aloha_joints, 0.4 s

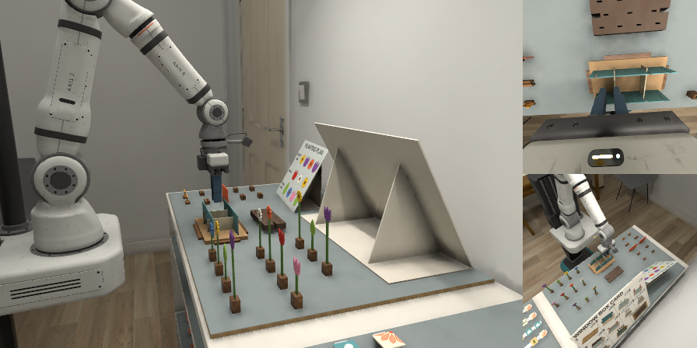R joints -1 8 133 0 39 5, 416 8 87, 1 0 -100, -6 -100 0, 13. Torso joints 451. Camera 161 -956 359, 36 91 -21, 93 -37 -1
[-0.024, 0.135, 2.319, -0.005, 0.683, 0.086, 0.12, 0.451]

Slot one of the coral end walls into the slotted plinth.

[-0.186, 0.184, 2.212, -0.004, 0.746, -0.176, 0.14, 0.451]
